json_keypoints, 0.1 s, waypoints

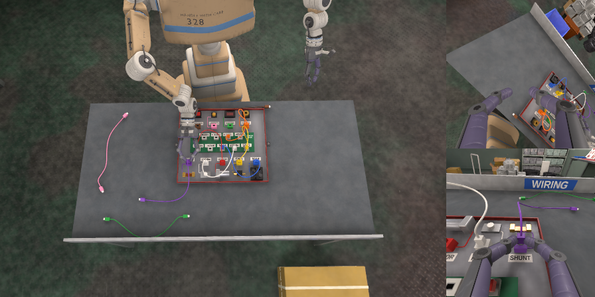R 619 -199 54, 86 -17 -49, -19 -98 -1, 8, tips 0 -12 146, 0 13 146. L 464 353 284, 59 -2 -81, 53 -74 41, 27, tips 0 22 146, 0 -22 147. Base. Camera 1092 -125 1437, -33 6 -94, 19 98 0
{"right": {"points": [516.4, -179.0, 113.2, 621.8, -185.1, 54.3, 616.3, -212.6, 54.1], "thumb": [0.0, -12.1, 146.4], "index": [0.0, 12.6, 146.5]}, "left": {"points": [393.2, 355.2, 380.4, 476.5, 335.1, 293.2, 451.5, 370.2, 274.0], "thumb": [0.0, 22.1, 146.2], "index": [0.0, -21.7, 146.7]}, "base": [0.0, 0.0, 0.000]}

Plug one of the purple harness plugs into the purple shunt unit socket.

{"right": {"points": [517.7, -179.6, 106.8, 622.3, -189.4, 48.0, 618.4, -209.1, 47.8], "thumb": [0.0, 0.5, 141.1], "index": [0.0, -7.5, 137.3]}, "left": {"points": [393.4, 354.8, 380.7, 476.8, 334.8, 293.4, 451.2, 370.5, 273.9], "thumb": [0.0, 22.2, 146.4], "index": [0.0, -22.0, 146.8]}, "base": [-0.5, 0.1, -0.001]}
